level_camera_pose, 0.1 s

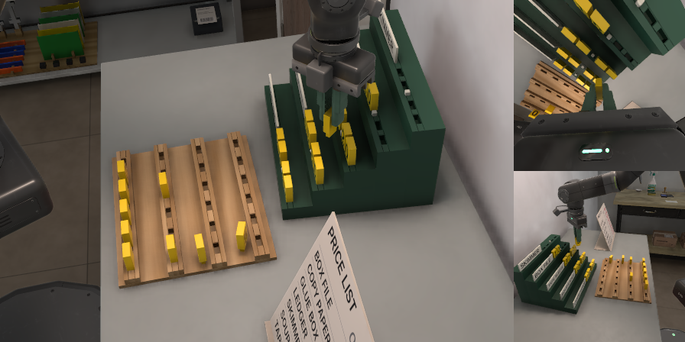R 68 710 800, -1 100 0, 79 0 -61, 11. Base. Camera 901, -5 72 69, 100 6 0
R517678450499600500579500439011 B500500500

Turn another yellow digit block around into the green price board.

R525676453500600500597500475000
